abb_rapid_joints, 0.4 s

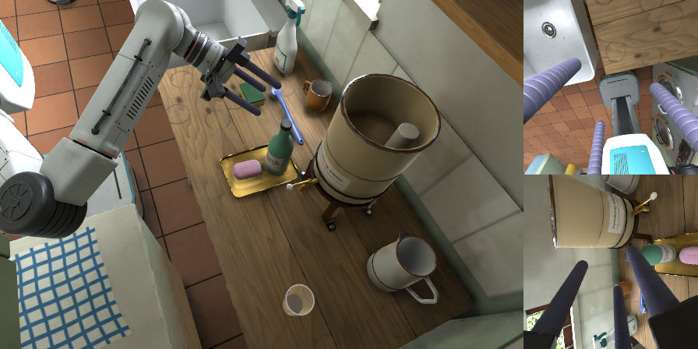R joints 97 71 105 111 12 106 62, 688 -470 324, 72 -45 -52, -68 -60 -43, 69. L joints 152 4 42 87 5 -90 70, 557 -9 293, 0 0 -100, 0 -100 0, 116. Torso joints 651. Camera 446 -912 849, 26 42 -87, 92 -38 9
T_ROB_R: MoveAbsJ [97.5,71.1,105.2,111.3,11.8,106.2,61.5], vmax, fine, tool0;
T_ROB_R: g_MoveTo 68.6;
T_ROB_L: MoveAbsJ [152.3,4.4,42.2,86.8,4.5,-90.1,69.9], vmax, fine, tool0;
T_ROB_L: g_MoveTo 116.0;
Set_torso [651.3];

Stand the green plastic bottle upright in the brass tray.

Stop;
